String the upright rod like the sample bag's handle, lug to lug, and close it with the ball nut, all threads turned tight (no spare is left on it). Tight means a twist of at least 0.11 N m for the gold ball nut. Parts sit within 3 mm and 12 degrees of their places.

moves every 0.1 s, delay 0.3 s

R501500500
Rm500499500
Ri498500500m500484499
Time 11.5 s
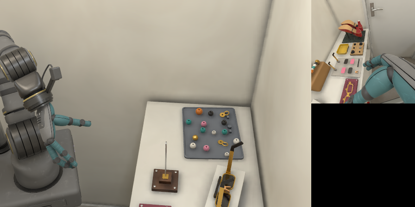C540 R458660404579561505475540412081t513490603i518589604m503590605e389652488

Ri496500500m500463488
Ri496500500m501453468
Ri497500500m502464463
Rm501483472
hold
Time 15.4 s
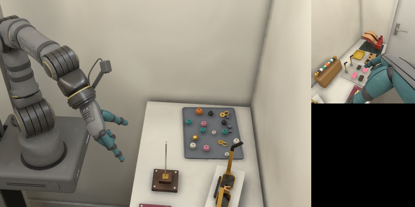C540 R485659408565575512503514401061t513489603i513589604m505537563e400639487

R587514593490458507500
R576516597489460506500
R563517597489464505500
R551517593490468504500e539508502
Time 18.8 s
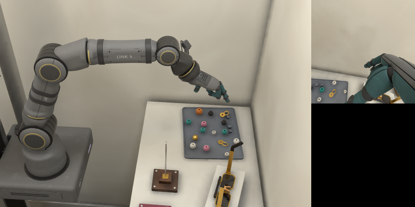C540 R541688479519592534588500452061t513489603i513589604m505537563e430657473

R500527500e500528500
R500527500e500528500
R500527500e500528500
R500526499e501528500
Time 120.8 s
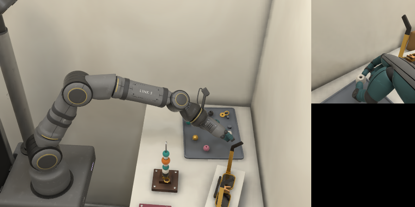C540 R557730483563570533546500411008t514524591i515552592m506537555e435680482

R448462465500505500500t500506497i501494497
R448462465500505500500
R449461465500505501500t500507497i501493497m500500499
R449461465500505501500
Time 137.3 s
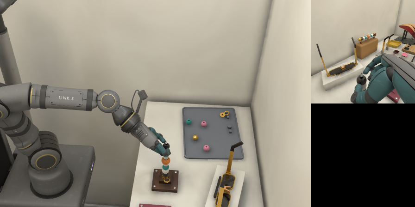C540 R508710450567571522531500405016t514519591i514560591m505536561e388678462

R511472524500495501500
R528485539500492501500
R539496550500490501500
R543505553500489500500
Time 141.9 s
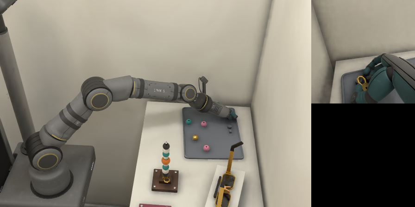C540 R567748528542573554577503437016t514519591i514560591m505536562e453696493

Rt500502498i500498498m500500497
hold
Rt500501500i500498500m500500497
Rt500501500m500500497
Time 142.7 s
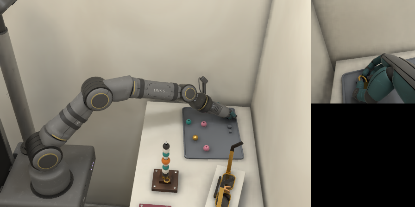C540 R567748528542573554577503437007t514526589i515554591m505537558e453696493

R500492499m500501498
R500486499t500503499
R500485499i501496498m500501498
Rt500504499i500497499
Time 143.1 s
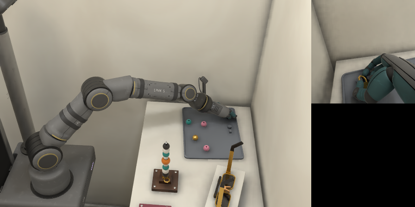C540 R567748528542573554577503437006t515526590i515554591m505537555e453696493

Rt500503499i500497499
Rt499498502i499500502m500499509
Rt500497501i500501501
Rt500501500i500498500m500499506
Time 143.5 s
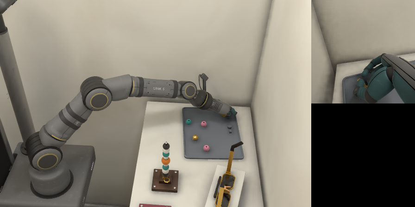C540 R567744528542573554577503437002t515530589i516550590m505538553e453695493

Rt500501500i500500501m500500503
Rt500503499i500497499m500501500
Rt500500501i500501501m500500501
R500499499i500500499
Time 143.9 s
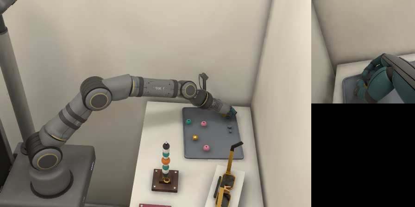C540 R567744528542573554577503437001t515529590i515549591m505536561e453695493

R500497499t499496501i499504501
R499496499t499491501i499509501
R497496499t499489500i499511500
R493497500
R490497500
R488497500t500498500
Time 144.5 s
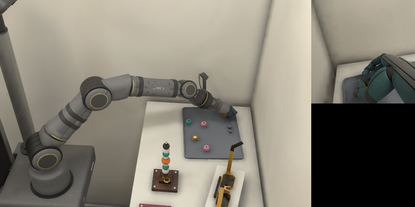C540 R567743528542573554577503437008t514525591i515554592m505536562e453695492

R489498499
R491499499
hold
hold
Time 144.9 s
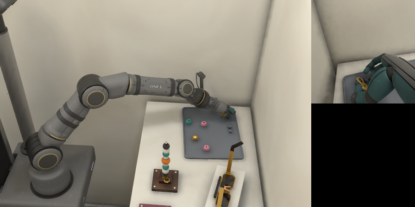C540 R563743529542573554577503437017t514519590i514560591m505536562e450693493

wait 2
R499499500
R497499500 B503500500
R493499500 B506500500
R490500500 B510500500
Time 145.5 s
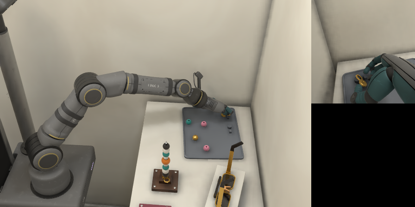C540 R562743528542573554577503437017t514518590i514560591m505536562e449692493

R487500500 B512500500
R485500500 B513500500
R485499500 B512500500
R486499500 B511500500
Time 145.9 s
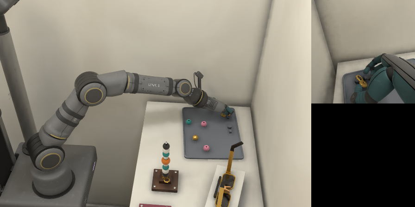C540 R562742529542573554577503437017t514518590i514560591m505536562e449690493

R488499500 B508500500
B505500500
hold
hold
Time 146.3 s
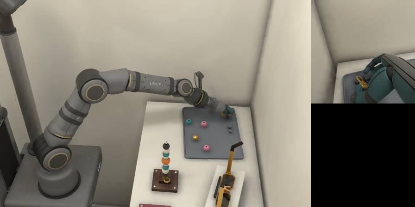C540 R563742529542573554577503437017t514518590i514560591m505536562e451688493

hold
hold
R500499499t500499500i500501500
R500497499499497500500t499494500i499506500
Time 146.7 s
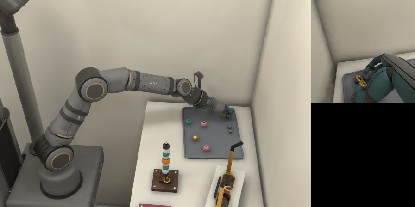C540 R562742529542573554577503437017t514518590i514560591m505536562e450687493

R501494499498494500500t498491500i499509500
R502491498497490500500i499507500
R502490497495486500500t500496500
R504492495494482500500
R505495494493479500500
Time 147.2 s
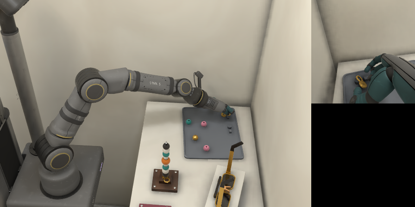C540 R562741528539574555580502441029t512511591i513568591m505536562e451686491

R506498493492477500500
R506498492492477500500
R506498492492476500500
R507498491492476500500
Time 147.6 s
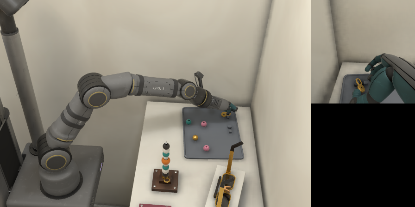C540 R563740527529578556590499456030t513510591i513569591m505536562e453686485

R507498492492476500500
R507498492492476500500
R506498492492476499500
R506498492492476500500
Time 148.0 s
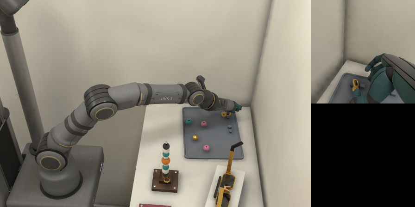C540 R565740525515583554598496480030t513510591i513569591m505536562e459689475

R506498492493477500500
R506499493493479500500
R505500494495483500500
R503500495496488500500
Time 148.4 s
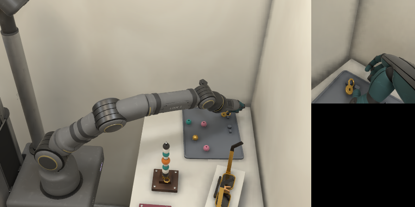C540 R566740523501588548600495506030t513510591i513569591m505536562e466696468

R501500497498493500500
hold
hold
hold
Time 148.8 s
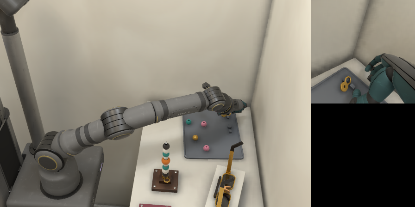C540 R567740521493590543597496524030t513510591i513569591m505536562e471703467

hold
R499503505
R497508511499499500500
R495515517499499501500
R495520519
R496521515
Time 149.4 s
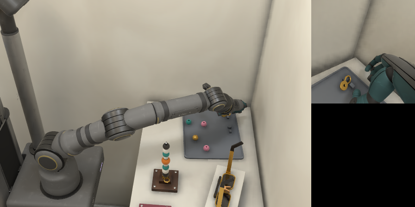C540 R567740521492590542597496526030t513510591i513569591m505536562e472704467

R497520510
R498513505
hold
hold
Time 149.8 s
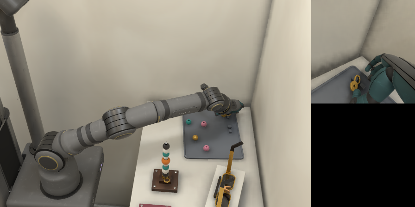C540 R566745526491591541596497527030t513510591i513569591m505536562e472705469

hold
hold
Rt500506500i500495501
Rt501510500i501490501
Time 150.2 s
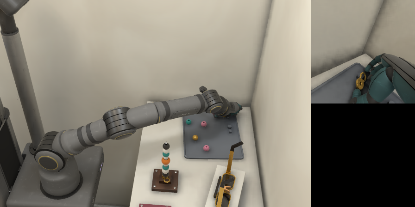C540 R565749528491591541596497527030t513510591i513569591m505536562e473705469

Rt500502500i500498500
Ri500499500
Rt500498499i500498499
Rt500503499i501493498m500500498
Rt500507499i501491498m500500497
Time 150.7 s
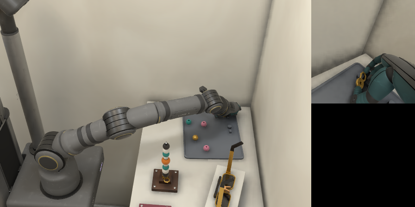C540 R565749528491591541596497527023t513515591i513564592m505536562e473705469

Ri501493498
Rt501505499i501495499m500500497
R500501500t501504499i501496499m500500497
Rt500503499i500497500
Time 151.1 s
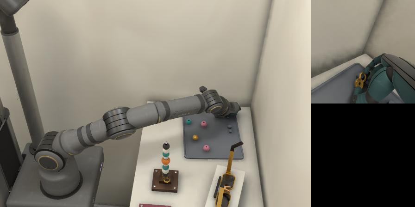C540 R565749528491591541596497527020t513515591i514560591m505536560e473705469

hold
hold
hold
hold
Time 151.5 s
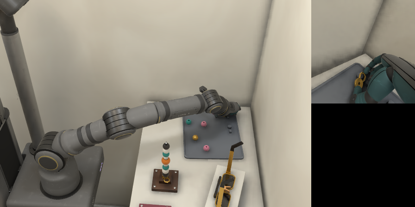C540 R565748528491591541596497527020t514516591i514560591m505536557e473705469

hold
R500498500
R500493499
R501488498
R501484497i501495498
R501485497
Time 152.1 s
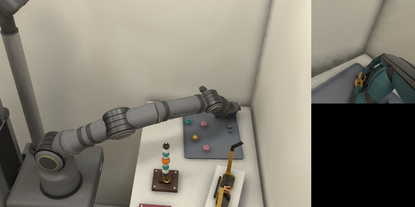C540 R565748528491591541596497527020t514516591i514560591m505536557e473705469

R500490498t500504499i501494498m500501499
hold
Rt500503499m500500498
Rt500501499i501496499m500500498
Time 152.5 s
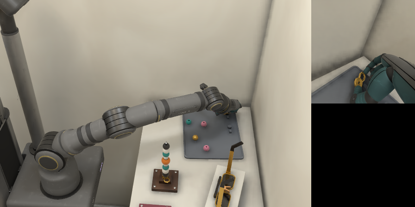C540 R566745527491591541596497527020t513516591i514560592m505536557e472704469

hold
hold
R500491499
R498482497499501500500
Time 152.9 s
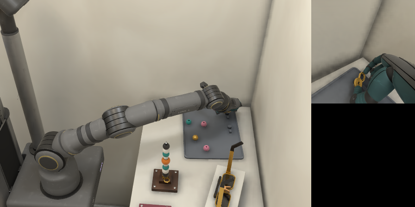C540 R566744527491591541596497527020t514516591i514560592m505537555e472704469

R492471488497504501500
R483464477495508501500
R473463463492513502500
R465466453490516503500
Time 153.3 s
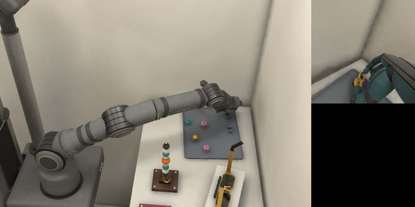C540 R565739526491591541597498526020t514516591i514560592m505537554e471703470

R461469446488518504500t500502499
R459470443487519504500t500503499i500495499
R458471443487520504500t500504498i501494498
R458471443487520504500m500501499
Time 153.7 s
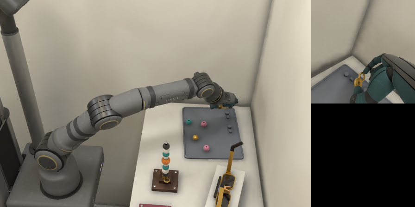C540 R556729513495594533599502511020t514516591i514560592m505537554e458689467

R458471443487520504500t500505498i501493497
R458471442487520504500t500506498i501492497
R458471443487520504500m500500499
R458470443487520504500
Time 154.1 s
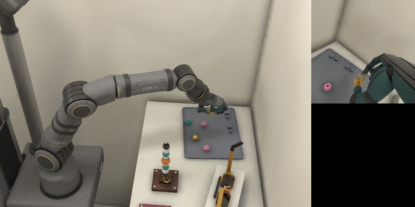C540 R545721497497597522600505491020t514516591i514560592m505538554e446681467

R459470443487520504500
R459470443487520504500
R459471443487520504500
R459472443487519504500
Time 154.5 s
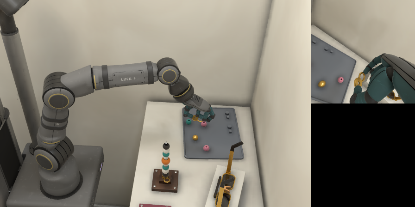C540 R530711477497600508594505467020t514516591i514560592m505538553e429675471

R461478445487519504500
R464485449488517504500
R472497460491514504500
R481506472493509503500
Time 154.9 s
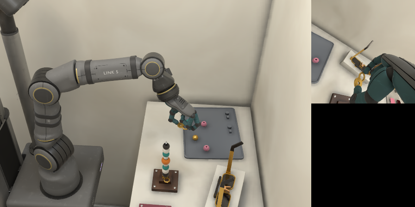C540 R517702459494600495585503447020t514516591i514560592m505538553e420674475

R489508484e494500507
hold
R499502497499501500500
hold
